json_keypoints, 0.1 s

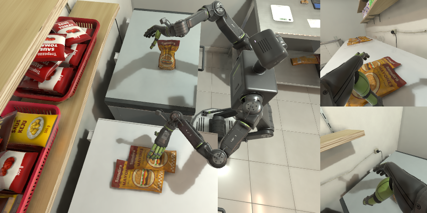R 648 -108 392, 62 33 -71, 47 -88 0, 88, tips 15 -4 124, 21 98 126, 4 99 125, -12 99 122, -28 97 106. L 556 432 126, 52 22 -82, -7 -95 -31, 96, tips 15 36 106, 21 -130 107, 4 -130 108, -12 -131 105, -30 -123 86. Camera 456 716 1177, 7 -46 -89, -99 -14 -1
{"right": {"points": [573.7, -147.4, 477.4, 622.3, -60.1, 391.8, 673.0, -155.4, 391.5], "thumb": [14.9, -4.5, 124.3], "index": [20.9, 98.1, 125.8], "middle": [4.0, 98.9, 125.2], "ring": [-12.5, 99.0, 121.8], "little": [-27.8, 97.0, 105.7]}, "left": {"points": [493.7, 405.1, 225.0, 552.3, 377.0, 108.7, 560.6, 487.1, 144.1], "thumb": [15.2, 36.3, 106.0], "index": [21.4, -129.9, 107.1], "middle": [4.3, -130.2, 108.2], "ring": [-12.2, -130.5, 104.7], "little": [-29.9, -122.8, 86.1]}}

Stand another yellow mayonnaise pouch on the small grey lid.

{"right": {"points": [573.8, -147.4, 477.3, 622.3, -59.9, 391.7, 673.1, -155.6, 391.3], "thumb": [15.0, -4.8, 124.3], "index": [20.9, 98.2, 125.8], "middle": [4.0, 99.3, 125.2], "ring": [-12.5, 98.8, 121.9]}, "left": {"points": [500.2, 431.9, 206.4, 557.4, 413.6, 87.4, 559.0, 522.2, 127.9], "thumb": [15.1, 36.0, 106.2], "index": [21.4, -129.9, 107.2], "middle": [4.5, -129.7, 109.1], "ring": [-12.2, -130.7, 104.6], "little": [-30.5, -124.5, 83.7]}}
